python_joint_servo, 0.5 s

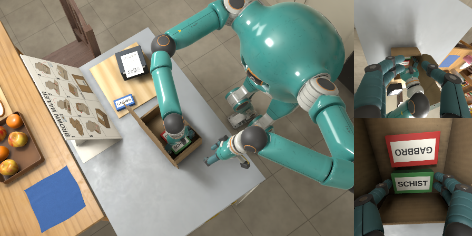R joints 124 32 -81 75 -83 87 63, 550 39 808, -1 0 -100, -99 -11 1, 88, tips 0 -53 146, 12 52 147, -12 52 147. L joints 148 93 -92 121 -73 69 70, 501 188 991, 37 -29 -88, 92 23 31, 34, tips 0 26 145, 12 -25 146, -12 -25 146. Torso joints 326. Base. Camera 671 386 2018, -13 -34 -93, -83 55 -8
right.servo_j([2.170, 0.557, -1.421, 1.308, -1.445, 1.511, 1.104])
right.gripper.move(0.088)
right.move_thumb(0.000, -0.053, 0.146)
right.move_index(0.012, 0.052, 0.147)
right.move_middle(-0.012, 0.052, 0.147)
left.servo_j([2.582, 1.617, -1.603, 2.110, -1.265, 1.201, 1.230])
left.gripper.move(0.034)
left.move_thumb(0.000, 0.026, 0.145)
left.move_index(0.012, -0.025, 0.146)
left.move_middle(-0.012, -0.025, 0.146)
torso.move(0.326)
base.move(0.000, 0.000, 0.000)

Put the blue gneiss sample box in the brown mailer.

right.servo_j([2.284, 0.603, -1.354, 1.282, -1.360, 1.643, 1.075])
right.gripper.move(0.089)
right.move_middle(-0.012, 0.053, 0.147)
left.servo_j([2.582, 1.616, -1.603, 2.110, -1.266, 1.201, 1.231])
left.move_thumb(0.000, 0.026, 0.146)
left.move_index(0.012, -0.025, 0.147)
